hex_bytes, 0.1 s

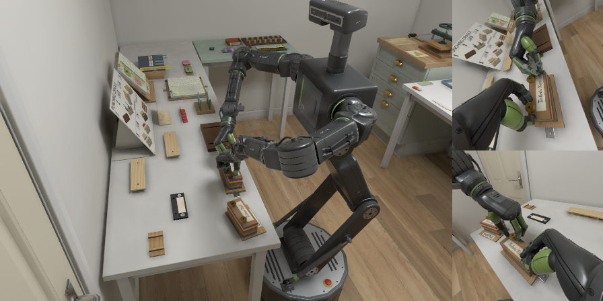R 32 847 1095, 43 70 -57, -79 -2 -62, 0, tips 16 41 124, 23 50 125, 5 46 121, -10 41 61, -21 40 55. L 24 847 997, 0 100 -2, 59 -2 -81, 27, tips 14 -25 125, 24 -67 125, 6 -67 126, -10 -40 66, -22 -39 59. Base. Camera 927, 0 60 80, 100 -1 0

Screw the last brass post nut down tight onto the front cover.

801803803800800800FFF8008008008008008008008008008008008008008008008027FE7FA8007FA653BB28077F07F5800800800800800800800800800800800800800800800
